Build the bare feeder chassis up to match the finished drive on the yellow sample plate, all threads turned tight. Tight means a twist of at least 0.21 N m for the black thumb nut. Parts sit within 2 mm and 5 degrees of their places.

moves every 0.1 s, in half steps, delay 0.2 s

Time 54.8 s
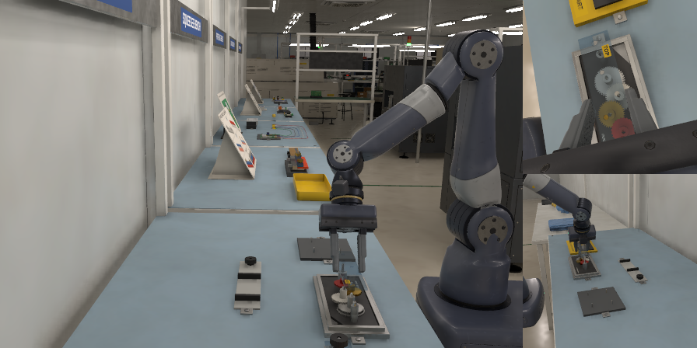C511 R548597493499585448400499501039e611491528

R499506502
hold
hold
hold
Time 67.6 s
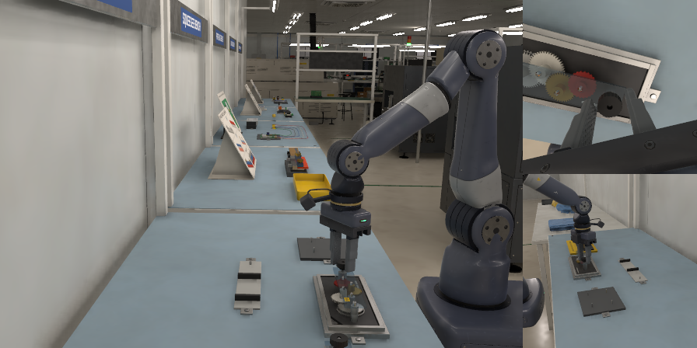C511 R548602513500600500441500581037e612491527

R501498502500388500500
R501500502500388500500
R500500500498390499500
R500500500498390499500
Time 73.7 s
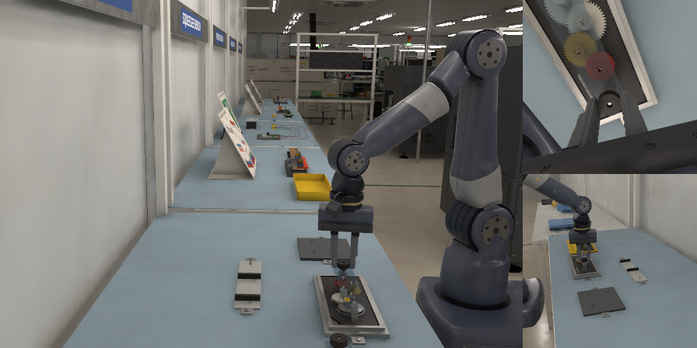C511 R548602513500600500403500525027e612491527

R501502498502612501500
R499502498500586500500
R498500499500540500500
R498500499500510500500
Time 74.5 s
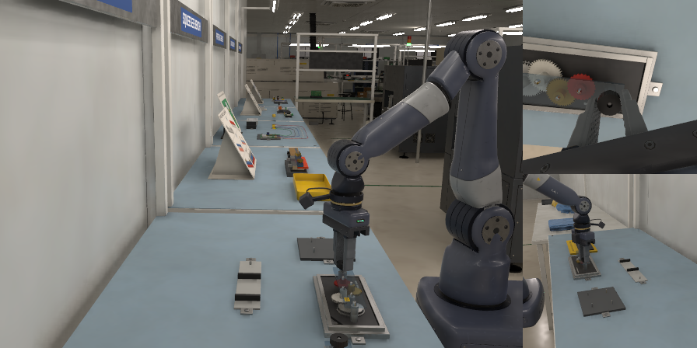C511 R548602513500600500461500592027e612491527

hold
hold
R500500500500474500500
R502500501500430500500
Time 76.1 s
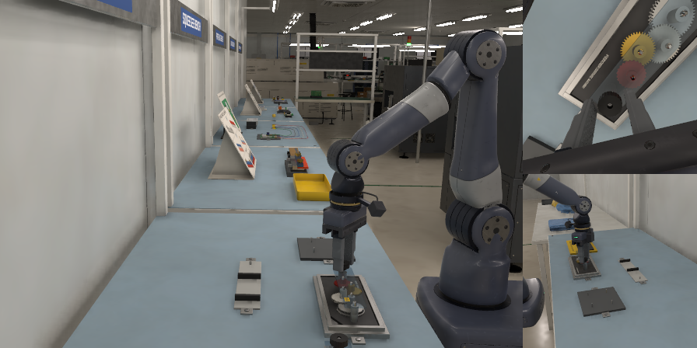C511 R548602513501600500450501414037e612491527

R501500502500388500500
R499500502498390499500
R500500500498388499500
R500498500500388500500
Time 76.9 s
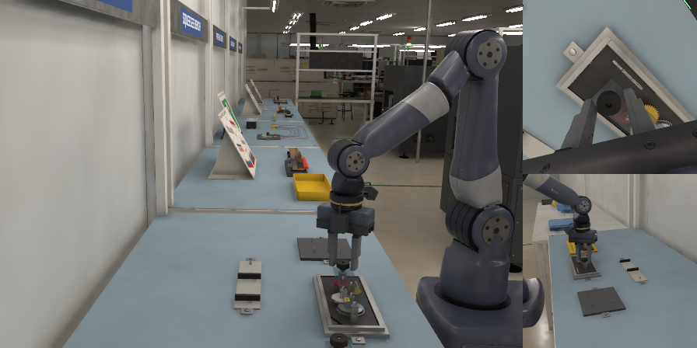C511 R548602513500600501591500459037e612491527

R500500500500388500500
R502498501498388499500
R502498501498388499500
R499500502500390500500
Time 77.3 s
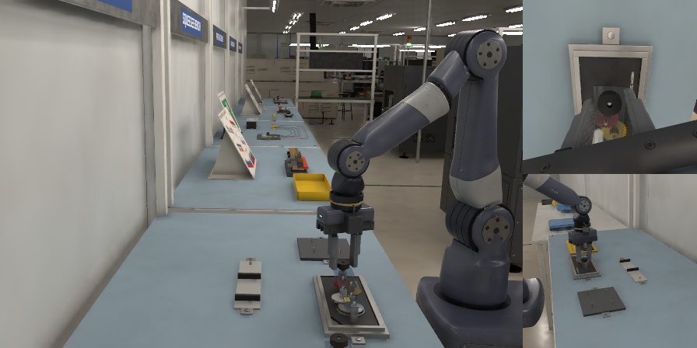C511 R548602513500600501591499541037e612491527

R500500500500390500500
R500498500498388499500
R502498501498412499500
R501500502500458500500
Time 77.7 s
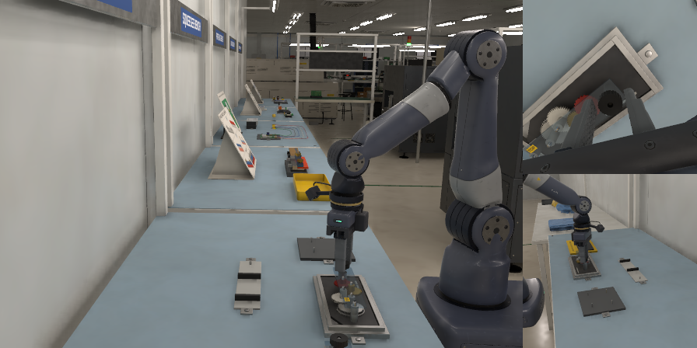C511 R548601513500600501531499595037e612491527

hold
hold
R500500500498500499463
hold
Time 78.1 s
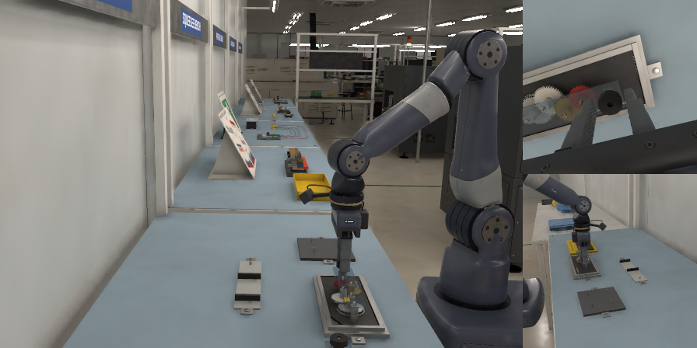C511 R548601513500600501502499600037e612491527

hold
hold
R500498500499508502500
R500498500501548502500
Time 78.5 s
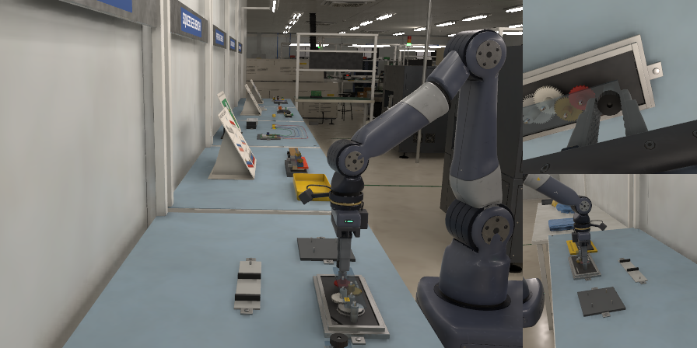C511 R548602513501600500502500600027e612491527

R500498500502588501500
R500498500500608500500
R500500500502612501500
R500500500502612501500
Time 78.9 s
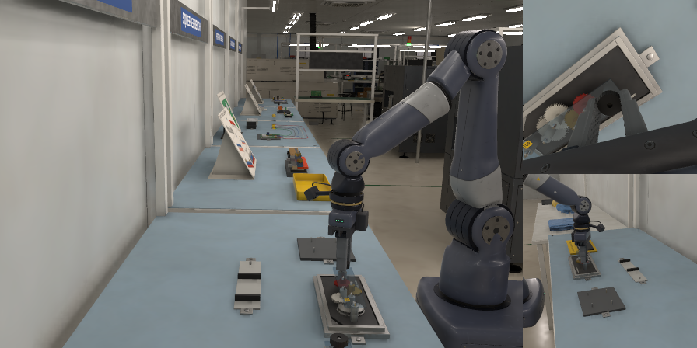C511 R548601513500600500545500590027e612491527

R500498500502612501500
R500498500502612501500
R500500500502610501500
R502500501502610501500
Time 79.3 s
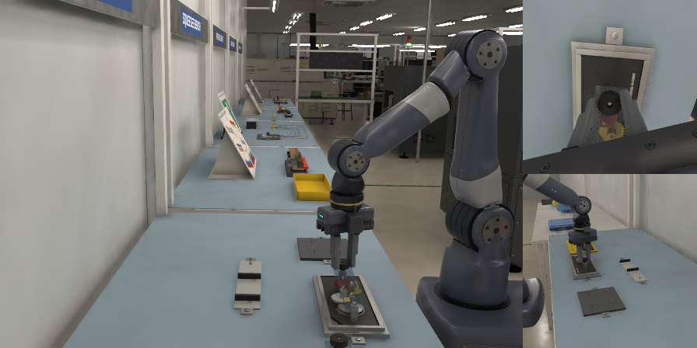C511 R548602513500600501597500526027e612491527

R502498501501610502500
R500500500501610502500
R500500500502612501500
R500500500502610501500
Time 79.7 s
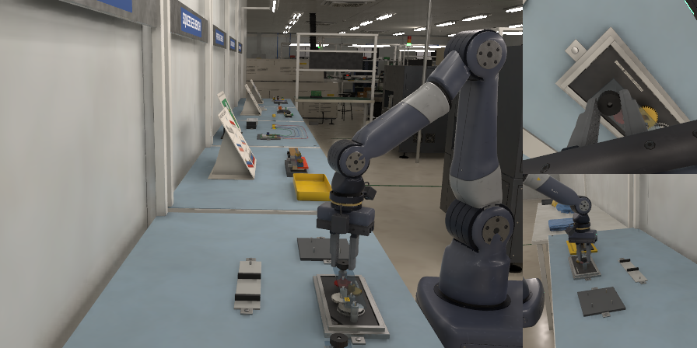C511 R548602513500600501584501446027e612491527

R502500501501612502500
R502500501501612502500
R502500501501612502500
R500500500502614501500
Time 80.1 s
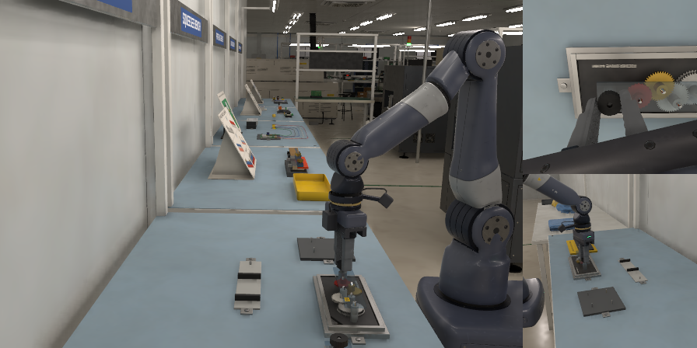C511 R548602513501600501517501401027e611491527

R500500500502612501500
R502500501502612501500
R502500501502612501500
R502500501502610501500
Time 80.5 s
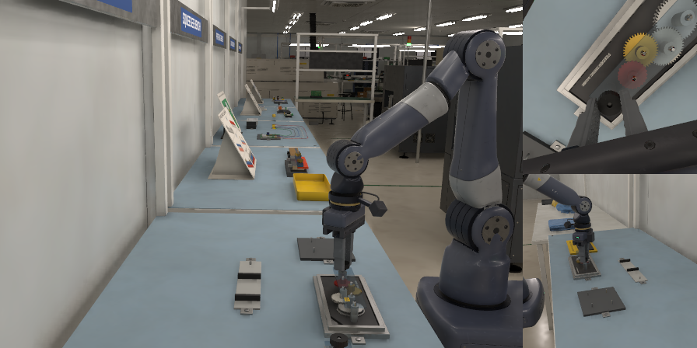C511 R548602513501600500438501422027e611491527

R502500501502610501500
R502500501502612501500
R502500499500610500500
R502500499500612500500
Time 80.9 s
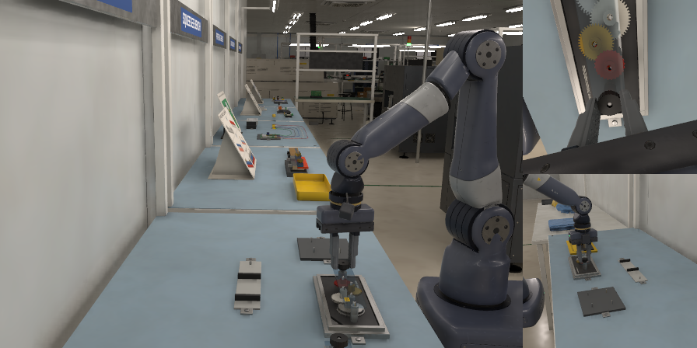C511 R548602513501600501400501494027e612491527

R502500499500612500500
R500500500502612501500
R500500500502602501500
R500500500501564502500
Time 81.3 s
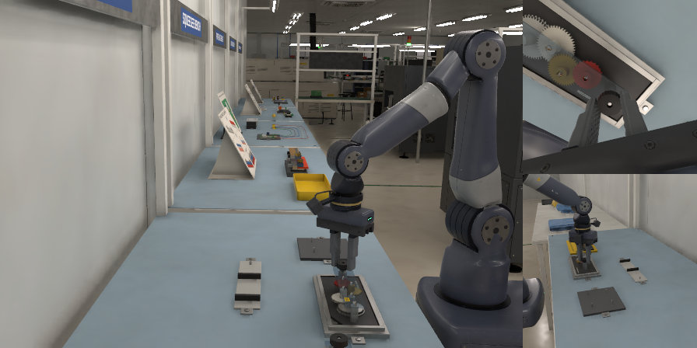C511 R548602513501600500429501570027e612491527

R500500500501524502500
hold
hold
R500500500500498500510
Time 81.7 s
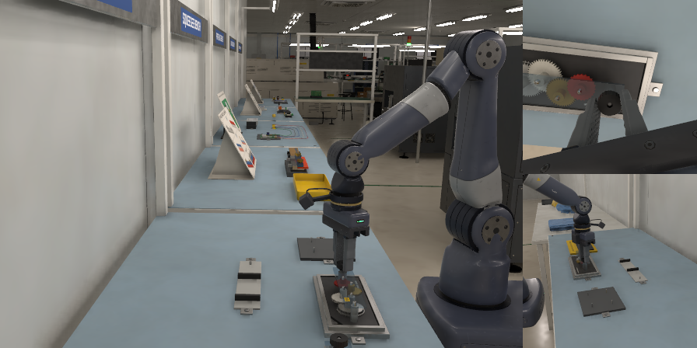C511 R548602513500600500461500592027e612491527

hold
hold
hold
R502498501500492500500
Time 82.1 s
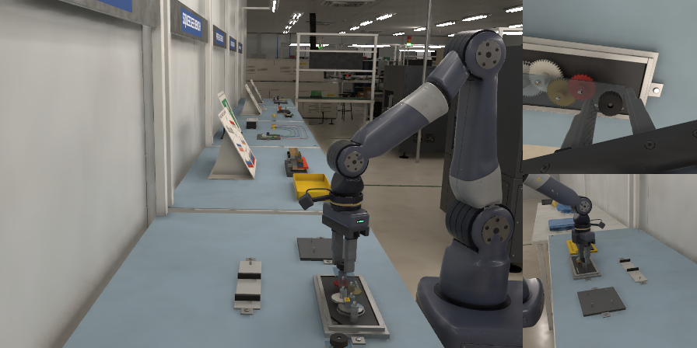C511 R548602513501600500461500592037e612491527

R502498501500454500500
R501500502500412500500
R501500502498394499500
R500500500498388499500
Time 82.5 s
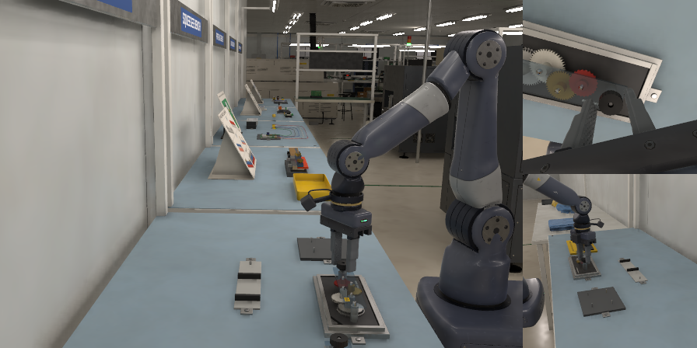C511 R548602513501600500440500580037e612491527

R500498500498388499500
R499500502500390500500
R501500502500388500500
R502500501499390498500
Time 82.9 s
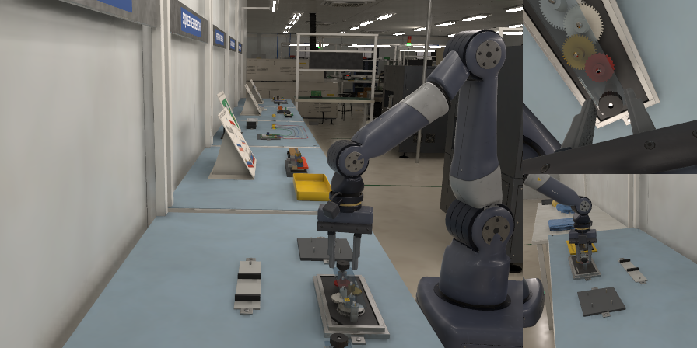C511 R548602513501600500400501509037e612491527

R502498501499388498500
R499500502498390499500
R499500502500390500500
R499500502500388500500
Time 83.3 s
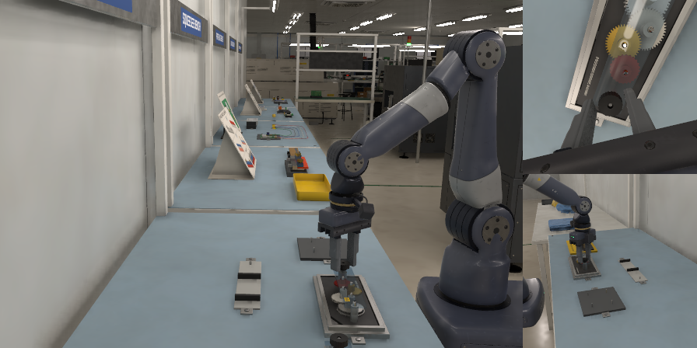C511 R548602513501600501426501433037e611491527

R502498501498390499500
R502498501499386498500
R500500500501390498500
R499500502500390500500
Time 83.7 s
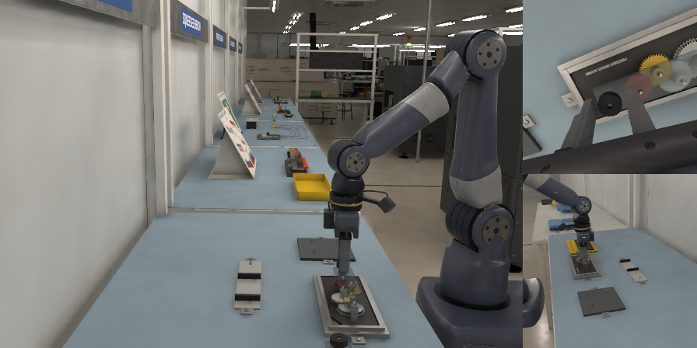C511 R548602513501600501501501400037e612491527

R501500502498388499500
R502500501498390499500
R500500500500388500500
R499498502500390500500
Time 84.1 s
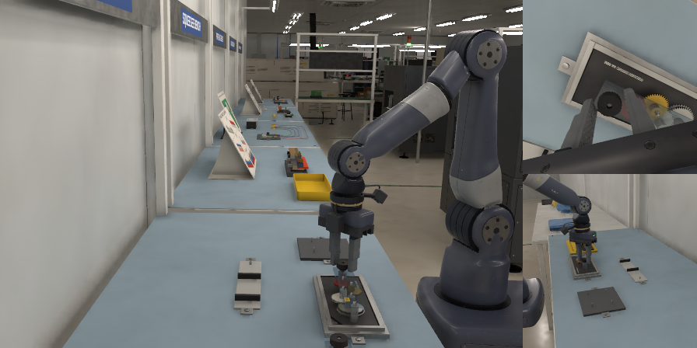C511 R548602513500600501575501434037e612491527

R499498502498388499500
R500498500498390499500
R500500500500388500500
R500500500500388500500
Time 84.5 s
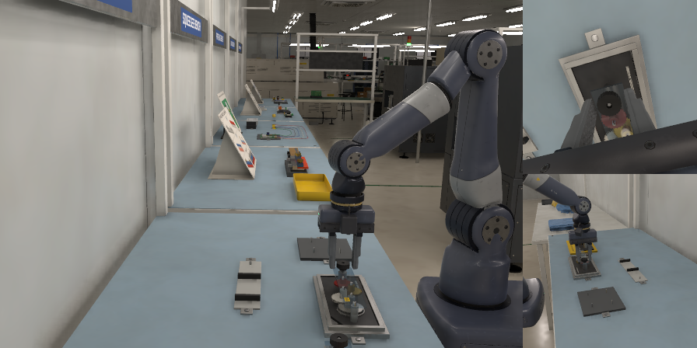C511 R548602513500600500599500510037e612491527

R500500500501388498500
R499498502499388498500
R501500502498388499500
R502500501498396499500
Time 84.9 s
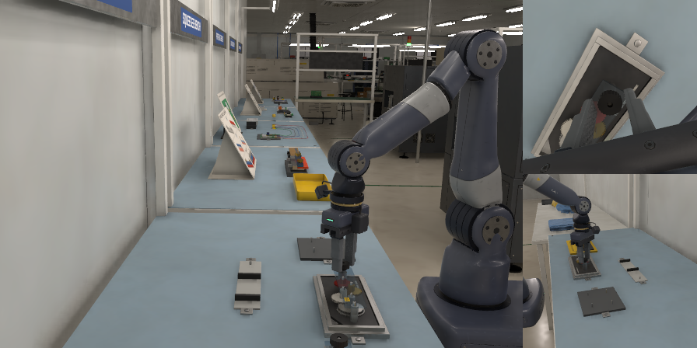C511 R548602513500600501559499581037e612491527

R502500501500436500500
R500498500500476500500
hold
hold
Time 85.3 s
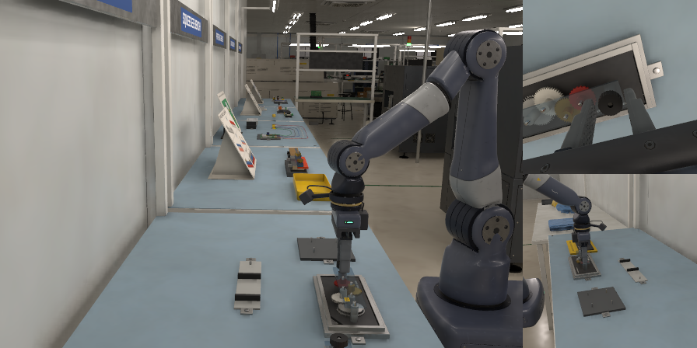C511 R548602513500600500502500600037e612491527

R501500502500502500463
hold
hold
hold
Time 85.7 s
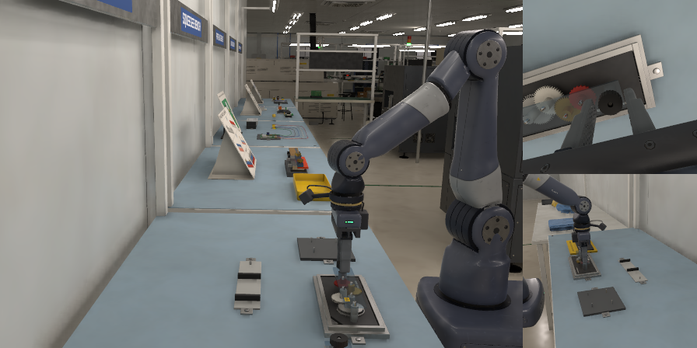C511 R548602513500600500502500600037e612491527

hold
hold
hold
hold
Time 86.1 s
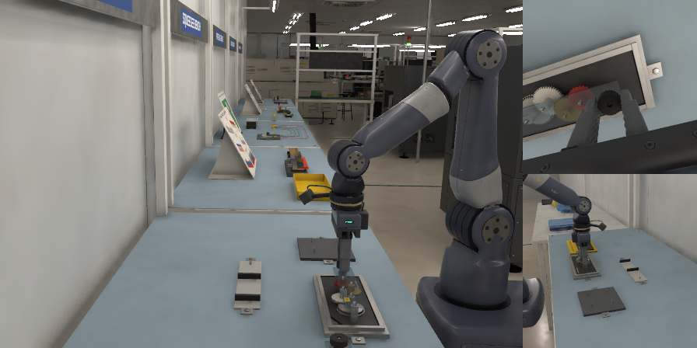C511 R548602513500600500503500600027e612491527

R500500500500506500500
R500500500500546500500
R500500500500588500500
R500500500499606502500
R500500500501612502500
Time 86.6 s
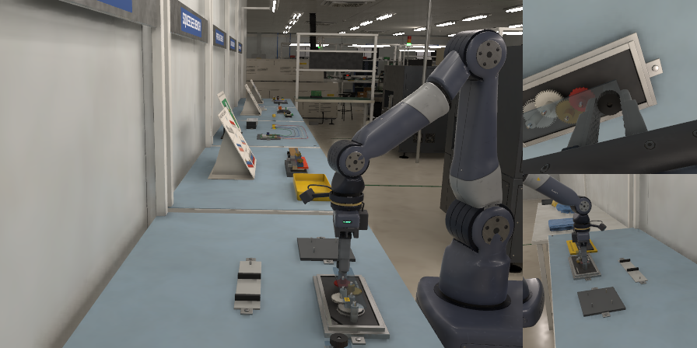C511 R548602513500600500517500599026e612491527

R499500502502610501500
R499500502500612500500
R501500502500610500500
R501500502502612501500
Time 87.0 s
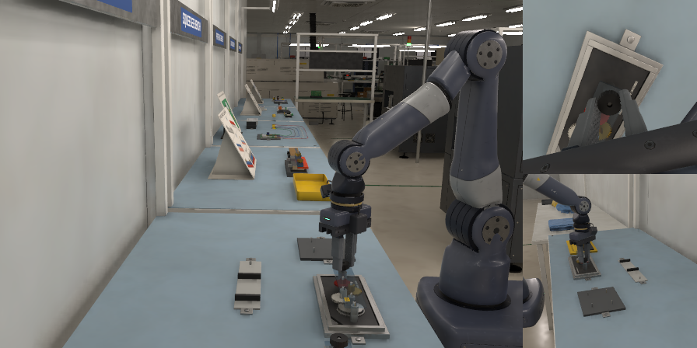C511 R548602513500600500584500555026e612491527

R501500502502614501500
R502500501502610501500
R502500501502610501500
R502500501501612502500
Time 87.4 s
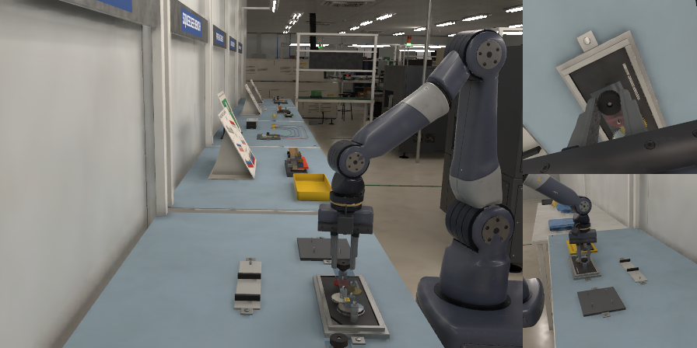C511 R548602513500600501597500474026e612491527

R502500501501610502500
R502500501502610501500
R502500501502612501500
R502500501502612501500
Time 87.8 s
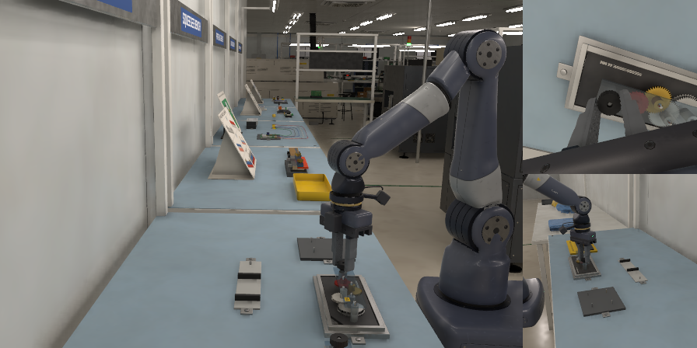C511 R548602513500600501547500412026e612491527

R502500501502612501500
R502500499502612501500
R502500499502612501500
R502500499500612500500
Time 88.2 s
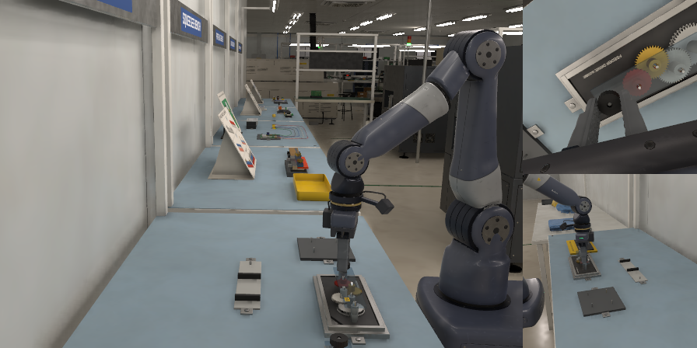C511 R548602513500600500466501406026e612491527

R502500499500612500500
R501500498500612500500
R501500498500610500500
R501500498500610500500
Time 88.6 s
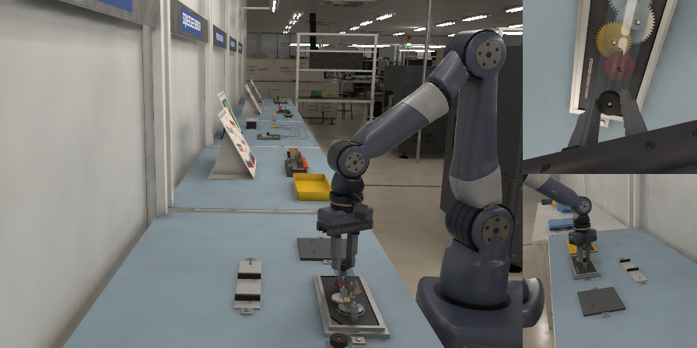C511 R548602513500600501407501463026e612491527

R501500498500612500500
R501500498502612501500
R501500498502612501500
R501500498501604502500
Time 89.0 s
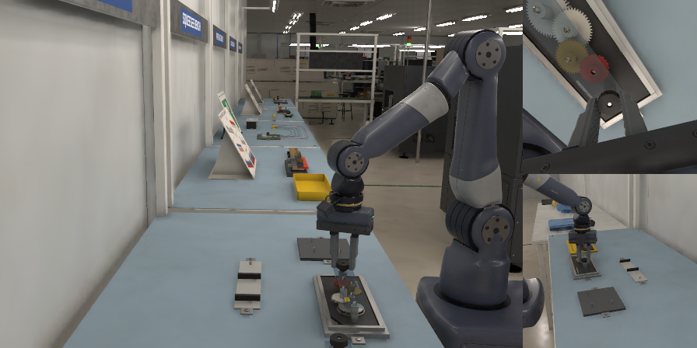C511 R548602513501600500410501544026e612491527

R501500498499566502500
hold
R500500500500502500500
hold
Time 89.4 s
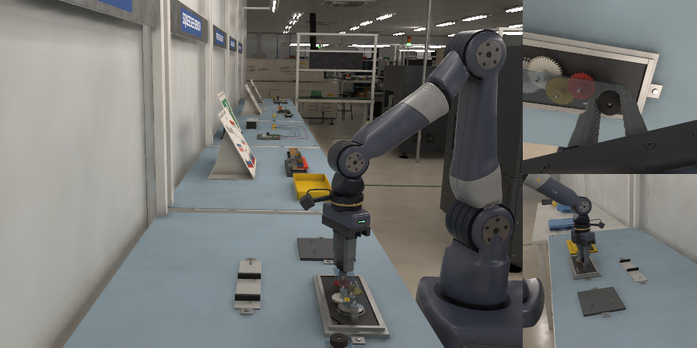C511 R548602513500600500460500591026e612491527

R500500500500500500511
hold
R500500500
hold
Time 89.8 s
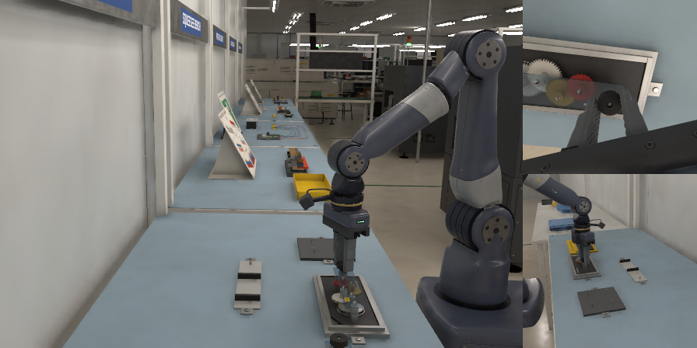C511 R548602513500600500461500592031e612491527

R500500500500492500500
R500500500500452500500
R499500502500412500500
R501498502498394499500
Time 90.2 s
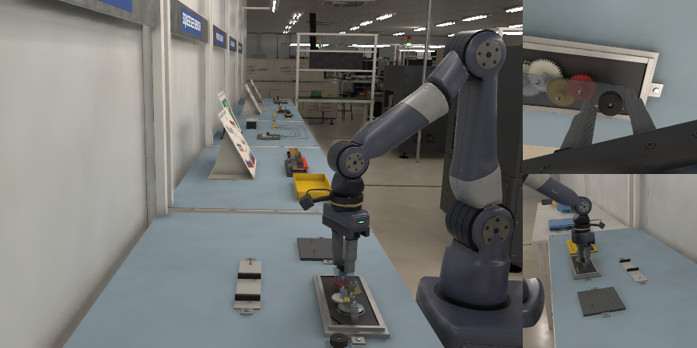C511 R548602513501600500459500591037e611491527

R502498501498388499500
R502500501498388499500
R499500502500390500500
R499500502500388500500
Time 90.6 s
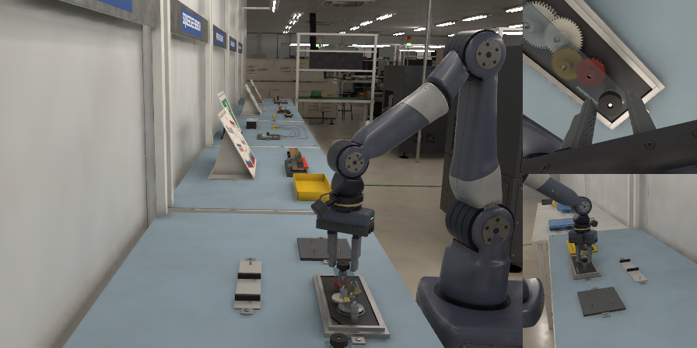C511 R548602513501600500408500540037e612491527

R502500501498388499500
R501500502499390498500
R499498502500388500500
R499498502500388500500
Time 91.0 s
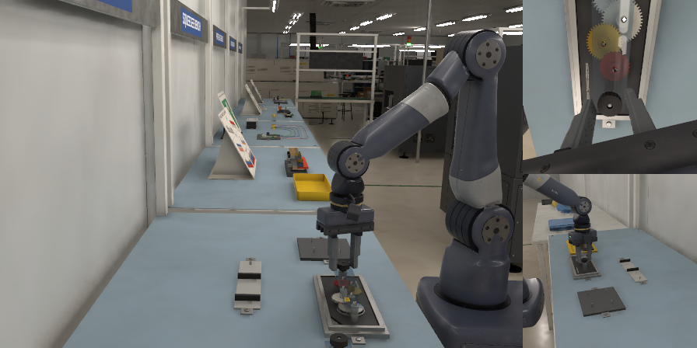C511 R548602513500600500409501459037e611491527

R502500501498388499500
R502500501499388498500
R501500502500390500500
R499500502500388500500
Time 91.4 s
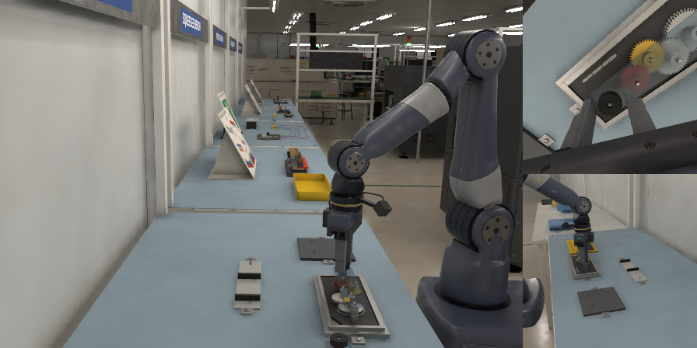C511 R548602513500600501471501404037e612491527

R499498502500388500500
R500498500498388499500
R500500500498390499500
R499500502500388500500
